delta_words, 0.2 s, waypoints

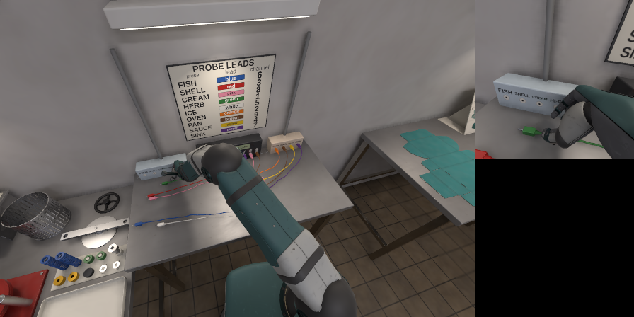R -328 756 563, -56 83 -4, -9 -1 100, 13, tips 15 27 124, 15 67 126, 6 43 74. Base. Head 0 48. Camera 1661, 0 74 67, 100 0 0

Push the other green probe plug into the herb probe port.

R left 8 down 8 near 2 tipaway 0t500500500i500500500m500500501 E500499
